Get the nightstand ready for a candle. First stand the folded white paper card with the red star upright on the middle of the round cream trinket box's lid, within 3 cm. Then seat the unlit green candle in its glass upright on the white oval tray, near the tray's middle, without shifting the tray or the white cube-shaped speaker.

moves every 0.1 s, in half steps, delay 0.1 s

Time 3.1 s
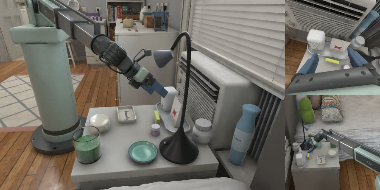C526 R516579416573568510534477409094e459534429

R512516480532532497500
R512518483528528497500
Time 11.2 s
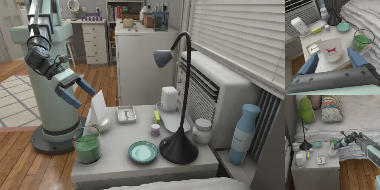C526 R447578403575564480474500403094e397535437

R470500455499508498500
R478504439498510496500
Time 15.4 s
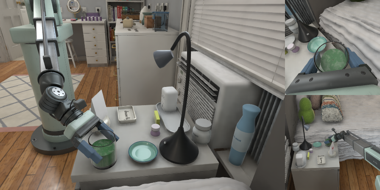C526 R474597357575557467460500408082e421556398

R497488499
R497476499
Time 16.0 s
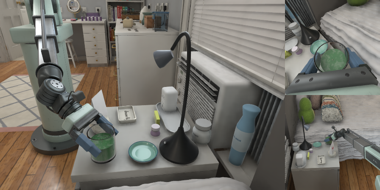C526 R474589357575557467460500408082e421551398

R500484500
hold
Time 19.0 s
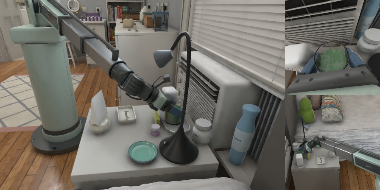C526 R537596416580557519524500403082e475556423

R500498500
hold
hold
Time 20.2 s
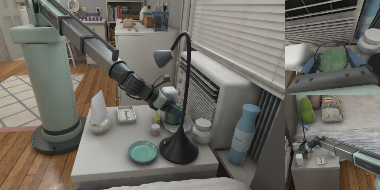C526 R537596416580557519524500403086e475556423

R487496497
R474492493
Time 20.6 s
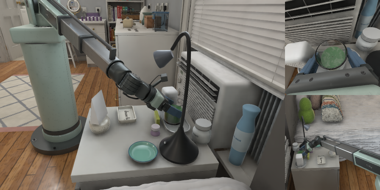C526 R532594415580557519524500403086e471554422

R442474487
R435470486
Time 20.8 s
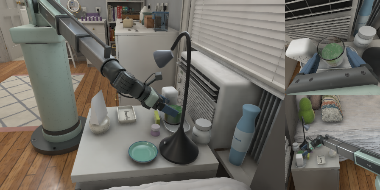C526 R528592414580557519524500403086e468553421

R435466486
R442462487
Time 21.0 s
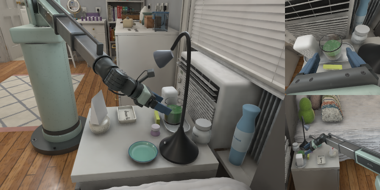C526 R519588412580557519524500403086e459548420

R452464489
R464470491
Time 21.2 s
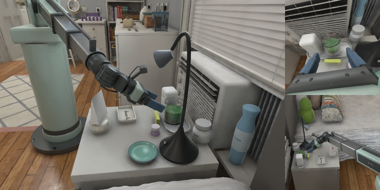C526 R514584411580557519524500403086e454544419

R474478493
R480484497
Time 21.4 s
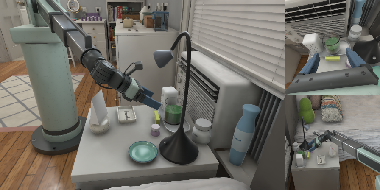C526 R510581410580557519524500403086e451542418

R490492498
hold
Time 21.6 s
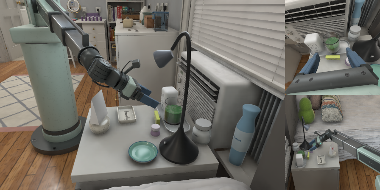C526 R509580409580557519524500403086e449541418

hold
hold
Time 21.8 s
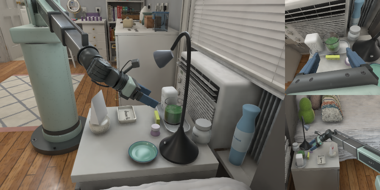C526 R509580409580557519524500403086e449541418

hold
hold
hold
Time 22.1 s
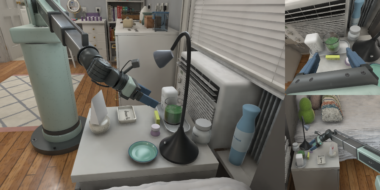C526 R509580409580557519524500403086e450541418

hold
hold
hold
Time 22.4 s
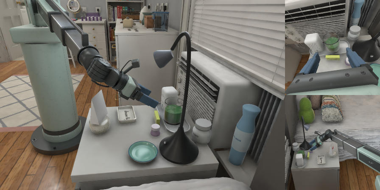C526 R509580409580557519524500403086e450541418

hold
hold
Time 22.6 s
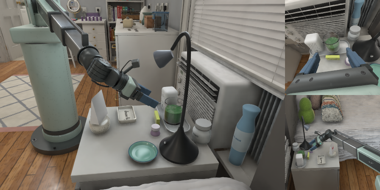C526 R509580409580557519524500403086e450541418

hold
hold
hold
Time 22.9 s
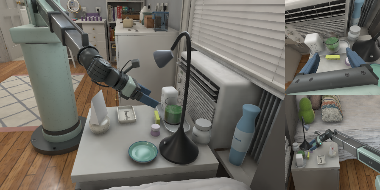C526 R509580409580557519524500403086e450541418

hold
hold
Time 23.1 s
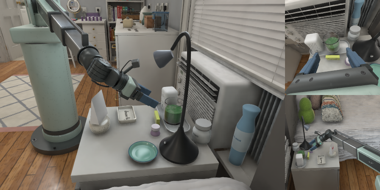C526 R509580409580557519524500403086e450541418

done
